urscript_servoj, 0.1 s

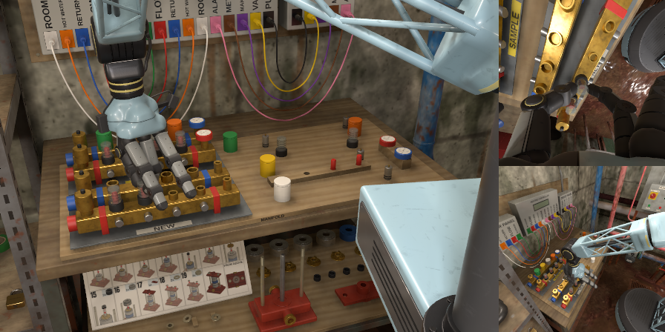R joints -73 62 -45 86 49 57 159, 582 533 114, -4 -3 -100, -82 -56 5, 15, tips 0 -20 175, 30 124 157, 0 19 177, -30 126 156. Torso joints 589. Camera -328 396 630, 88 -7 -48, -9 -100 -2
servoj([-1.2751, 1.0742, -0.7836, 1.5017, 0.8486, 0.9905, 2.7752])
rq_move(230)
set_thumb([0.000, -0.020, 0.175])
set_index([0.030, 0.124, 0.157])
set_middle([0.000, 0.019, 0.177])
set_ring([-0.030, 0.126, 0.156])
set_torso([0.589])

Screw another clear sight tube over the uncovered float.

servoj([-1.2758, 1.0670, -0.7842, 1.5072, 0.8435, 0.9905, 2.7646])
rq_move(229)
set_index([0.030, 0.125, 0.157])
set_middle([0.000, 0.020, 0.177])
set_ring([-0.030, 0.126, 0.155])
